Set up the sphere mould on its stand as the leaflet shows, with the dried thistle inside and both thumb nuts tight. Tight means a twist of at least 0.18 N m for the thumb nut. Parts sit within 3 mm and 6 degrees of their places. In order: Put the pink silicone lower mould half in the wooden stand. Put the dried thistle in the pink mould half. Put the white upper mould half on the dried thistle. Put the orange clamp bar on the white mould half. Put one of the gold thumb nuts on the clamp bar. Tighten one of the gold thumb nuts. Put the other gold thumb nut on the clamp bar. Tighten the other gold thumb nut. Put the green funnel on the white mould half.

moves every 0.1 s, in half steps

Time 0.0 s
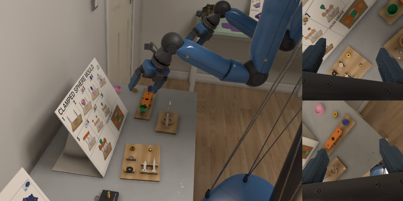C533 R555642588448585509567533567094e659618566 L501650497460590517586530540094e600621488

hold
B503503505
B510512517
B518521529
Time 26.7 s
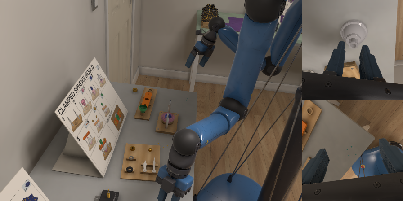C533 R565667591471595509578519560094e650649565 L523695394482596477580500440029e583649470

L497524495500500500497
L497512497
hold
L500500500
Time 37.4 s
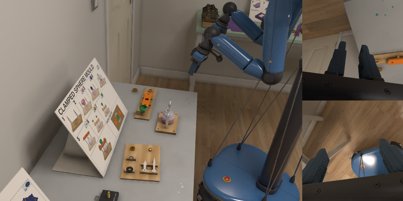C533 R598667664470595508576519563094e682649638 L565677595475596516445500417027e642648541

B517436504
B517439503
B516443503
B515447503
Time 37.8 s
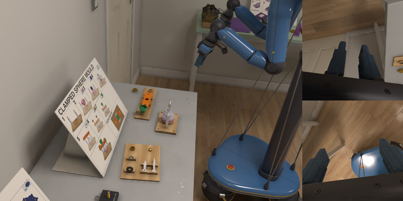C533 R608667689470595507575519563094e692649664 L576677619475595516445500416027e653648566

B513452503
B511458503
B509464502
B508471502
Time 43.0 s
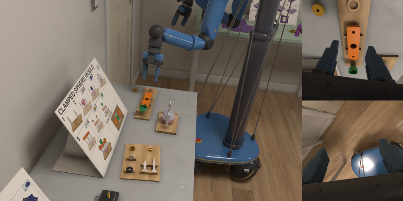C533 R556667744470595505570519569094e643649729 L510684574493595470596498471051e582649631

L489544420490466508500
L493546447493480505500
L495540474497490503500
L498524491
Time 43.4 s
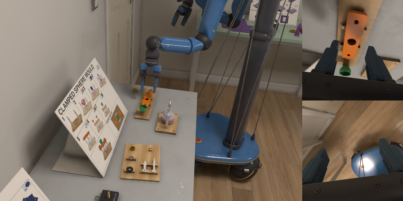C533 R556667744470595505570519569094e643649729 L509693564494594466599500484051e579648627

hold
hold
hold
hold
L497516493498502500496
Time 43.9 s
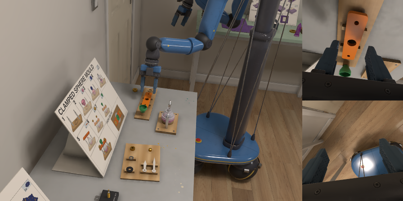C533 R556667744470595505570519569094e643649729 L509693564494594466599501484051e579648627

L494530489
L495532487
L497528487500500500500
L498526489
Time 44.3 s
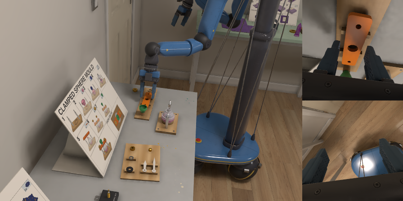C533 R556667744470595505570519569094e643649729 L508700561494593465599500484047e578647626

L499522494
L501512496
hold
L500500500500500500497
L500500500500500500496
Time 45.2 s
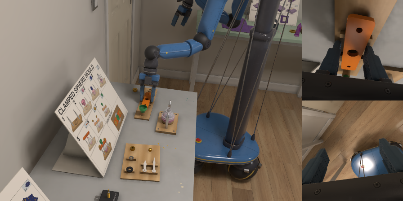C533 R556667744470595505570519569094e643649729 L508703560494593465599500484043e577647626

hold
L500500500500500500496
hold
L500500500500500500496
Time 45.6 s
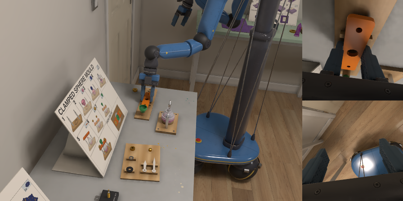C533 R556667744470595505570519569094e643649729 L508703560494594465599500484035e577647626

hold
L500498500500500500496
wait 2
L502500500500500500506
hold
L500496500
L500478500
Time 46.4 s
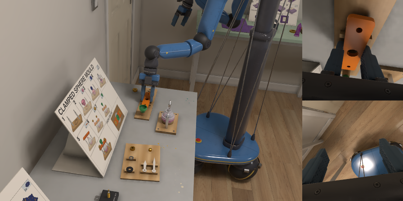C533 R556667744470595505570519569094e643649729 L508703560494594465599500484033e577647626

L500458500
L503432497
L507414487
L522420464
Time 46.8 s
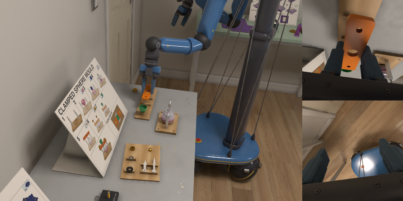C533 R556667744470595505570519569094e643649729 L508689559494593465599500483033e577647625

L536438438
L546464422
L550486413
L552494411
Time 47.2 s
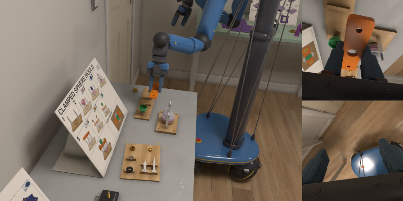C533 R556667744470595505570519569094e643649729 L516681546494594465599500483033e576646619

L552496413
L551494415
L548496420
L533508444
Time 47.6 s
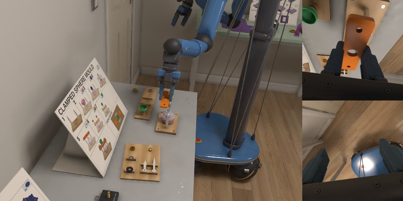C533 R556667744470595505570519569094e643649729 L529680525494594465599500483033e576643610

L519518469
L509514488498498500500
hold
hold
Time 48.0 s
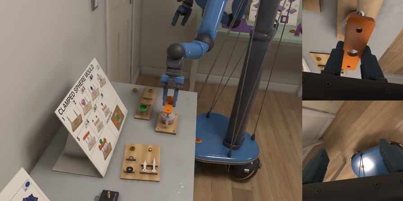C533 R556667744470595505570519569094e643649729 L531683520494593465599500484033e576643608

hold
hold
L502506500
L502514502
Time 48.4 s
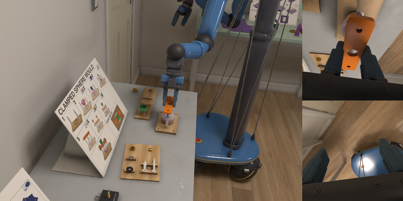C533 R556667744470595505570519569094e643649729 L531684521494593465599500484033e576643608

L502516502
L500512500
L500512500
L500512500
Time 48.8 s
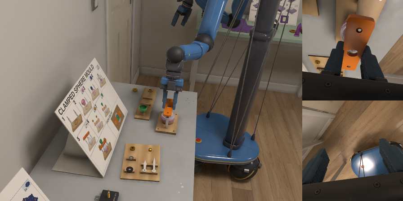C533 R556667744470595505570519569094e643649729 L531687521495593465599500484033e577643609

L502512500
L500512500
L500512500
L500510500
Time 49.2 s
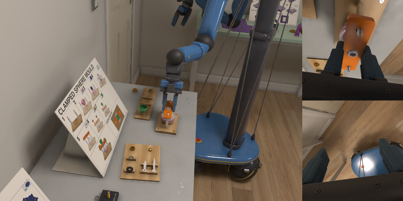C533 R556667744470595505570519569094e643649729 L531690521495593465599500484033e577643609

hold
hold
L500502500500500500510
L500502500500500500509
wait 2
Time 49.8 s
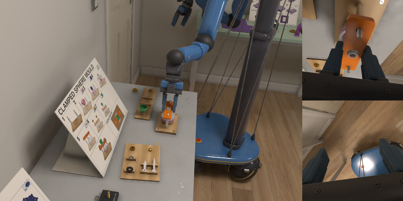C533 R556667744470595505570519569094e643649729 L531690521494593465599500484036e577643609

hold
L500498500
hold
hold
hold
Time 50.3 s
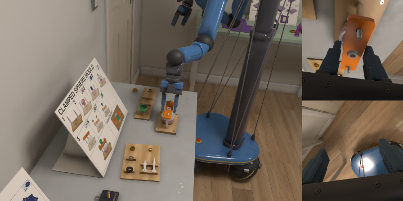C533 R556667744470595505570519569094e643649729 L531690521494593465599500484042e577643609

L500478500
L499454504500498500500
L487442522504494501500
L474446545508488502500
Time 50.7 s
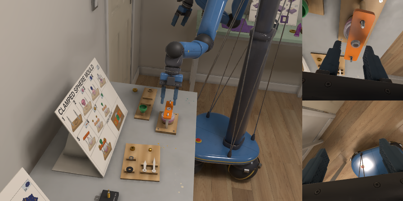C533 R556667744470595505570519569094e643649729 L530680524495594466599501488042e576643609

L458470571511482505500
L447498591515478505500
L444510598518476504500
L442510598518476504500
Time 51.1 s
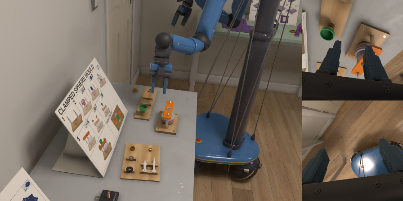C533 R556667744470595505570519569094e643649729 L518679544497597476600505505042e573644613

L442512596518474504500
L444512596518474504500
L444510598516474501500
L443510600516476501500
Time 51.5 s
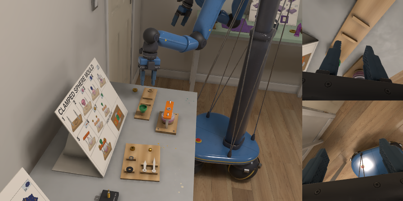C533 R556667744470595505570519569094e643649729 L506681565499599487597505525042e569644618

L444510598516476501500
L445514594516474501500
L449534583515478499500
L458556569513482499500
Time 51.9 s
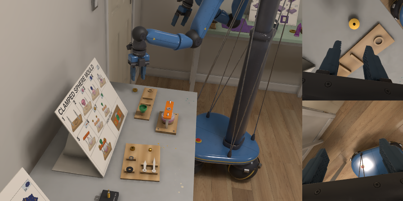C533 R556667744470595505570519569094e643649729 L494687584501600497591501542042e564643621

L477560542508488500500
L492548517
L499528504502500502500
hold
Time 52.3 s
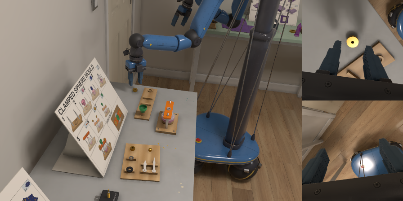C533 R556667744470595505570519569094e643649729 L492696588500600500589500545042e564643623

hold
hold
L500516500500500500496
L500532500
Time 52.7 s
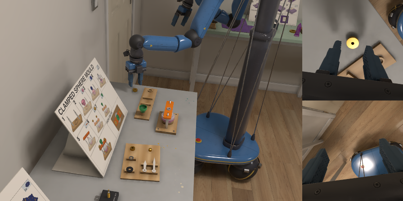C533 R556667744470595505570519569094e643649729 L492699588500600500589500545042e564643623

L500536500500500500496
L500532500
L500528500
L500522500
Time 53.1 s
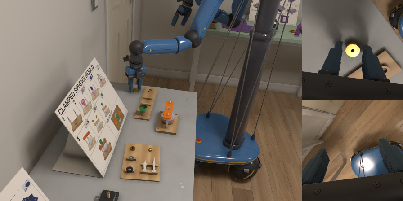C533 R556667744470595505570519569094e643649729 L492705588500600500589500545038e564643623

L500512500
L500504500500500500497
hold
L500500500500500500496
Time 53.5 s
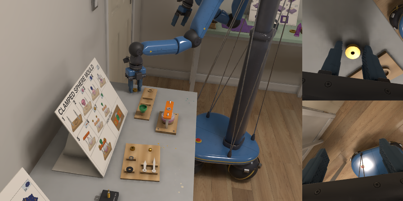C533 R556667744470595505570519569094e643649729 L492707588500600500589500545038e564643623

hold
hold
L502498500500500500496
hold
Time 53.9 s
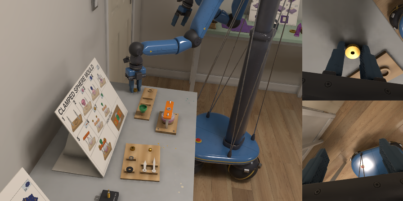C533 R556667744470595505570519569094e643649729 L492706588500600500589500545030e564643623

L500500500500500500496
hold
L500500500500500500496
hold
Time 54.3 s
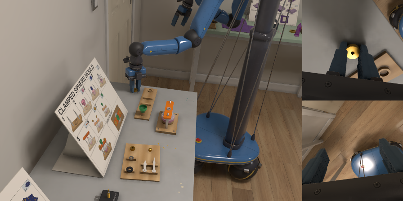C533 R556667744470595505570519569094e643649729 L492707588500600500589500545023e564643623

L500498500500500500496
hold
L500500500500500500496
L500500500500500500505
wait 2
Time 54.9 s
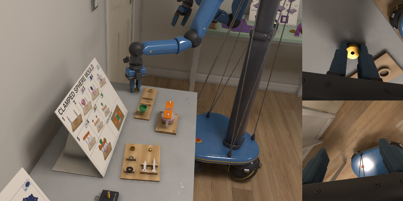C533 R556667744470595505570519569094e643649729 L492707588500600500589500545023e564643623

L500478500
L500456500
L503430497500498500500
L506412491500492500500
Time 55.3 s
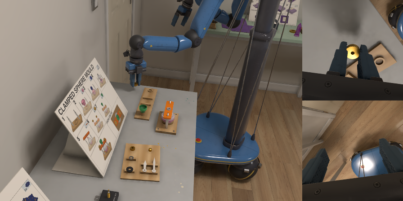C533 R556667744470595505570519569094e643649729 L492695588500600500589500546023e564643623

L514410472500480500500
L523422450500466500500
L532446429500450498500
L539470414500438498500
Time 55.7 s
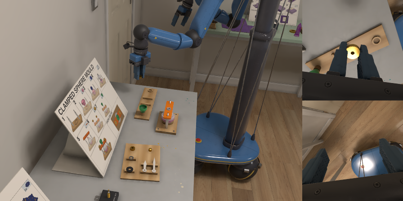C533 R556667744470595505570519569094e643649729 L498681576500600500571500571023e563642618

L542486409500434500500
L545494407500434500500
L545498407500434500500
L544498409498434500500
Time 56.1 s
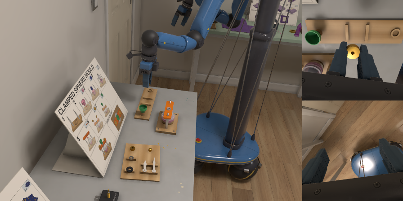C533 R556667744470595505570519569094e643649729 L508680555500600501527499596023e564640610

L542496409498434500500
L542498409500434500500
L543498407500434500500
L543498407498434500500
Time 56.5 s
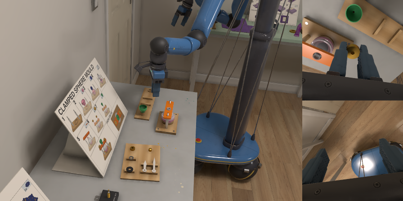C533 R556667744470595505570519569094e643649729 L517679535500600501477499597023e565635599

L543496407498434500500
L544496409500434500500
L542496411500436500500
L538498418498442500500
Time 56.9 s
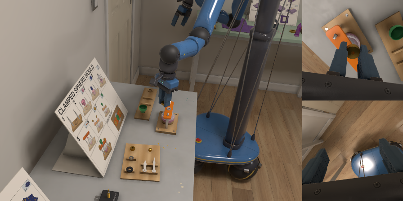C533 R556667744470595505570519569094e643649729 L527679515499600501433499575023e565628586

L527510442498458500500
L515518468498476500500
L505514489
L500504498500498500500
